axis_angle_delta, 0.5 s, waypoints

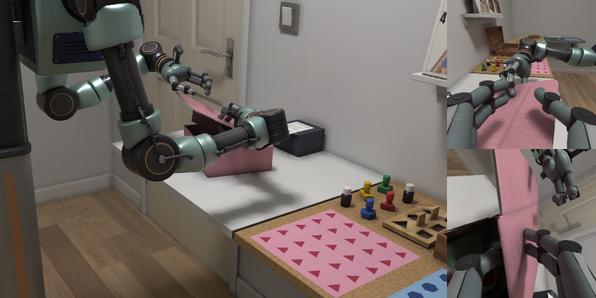R 460 -68 139, 6 97 -24, 52 17 84, 6, tips 0 -13 144, 12 9 145, -12 10 146. L 425 8 216, 14 -96 -24, -99 -13 -5, 34, tips 0 26 145, 12 -25 146, -12 -25 147. Base. Camera -291 -1184 561, 52 78 -35, 84 -55 3

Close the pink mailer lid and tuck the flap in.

right position: 0.0 0.0 0.0; rotation: -0.95 0.26 0.15 0.1; gripper: 0.0; thumb: 0.0 1.3 -0.6; index: 0.0 -1.2 -0.5; middle: 0.0 -1.5 -0.6
left position: 0.4 -0.4 -0.4; rotation: 0.30 0.51 -0.81 2.4; thumb: 0.0 0.0 0.0; index: 0.0 0.0 0.0; middle: 0.0 0.0 0.0
base: 0.0 0.0 0.0
